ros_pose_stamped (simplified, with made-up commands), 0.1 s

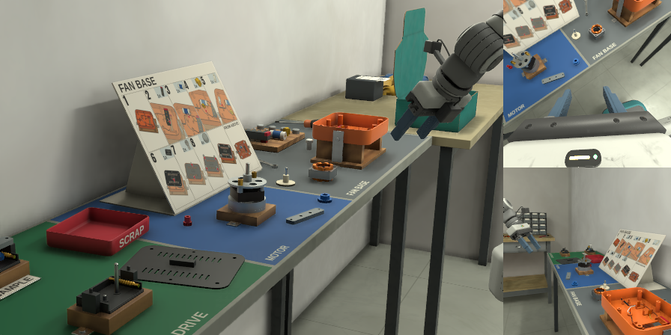R 329 239 179, 61 -10 -79, -24 -97 -6, 60. Camera -414 1533 498, 64 -72 -26, -74 -67 2
pose: {position: {x: 0.3292, y: 0.2391, z: 0.1793}, orientation: {x: 0.937, y: -0.123, z: 0.327, w: 0.010}}
gripper: {position: 0.0603}

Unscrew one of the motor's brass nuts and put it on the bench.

pose: {position: {x: 0.3415, y: 0.2527, z: 0.1816}, orientation: {x: 0.931, y: -0.205, z: 0.300, w: 0.010}}
